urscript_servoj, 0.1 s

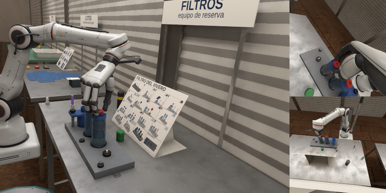R joints 36 13 81 -79 129 68, 384 -387 189, 0 1 -100, -89 -46 -1, 40, tips 21 36 176, 33 97 178, 9 97 178, -14 57 94, -31 55 84. Torso joints 378. Base. Camera 83 -1154 507, 53 79 -29, 84 -53 9
servoj([0.6224, 0.2324, 1.4126, -1.3758, 2.2451, 1.1928])
rq_move(181)
set_thumb([0.021, 0.036, 0.176])
set_index([0.033, 0.097, 0.178])
set_middle([0.009, 0.097, 0.178])
set_ring([-0.014, 0.057, 0.094])
set_little([-0.031, 0.055, 0.084])
set_torso([0.378])
set_base([0.000, 0.000, 0.0000])

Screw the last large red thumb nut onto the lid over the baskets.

servoj([0.6072, 0.0865, 1.5902, -1.2389, 1.9026, 1.1252])
set_thumb([0.022, 0.036, 0.176])
set_ring([-0.014, 0.058, 0.093])
set_little([-0.030, 0.055, 0.084])
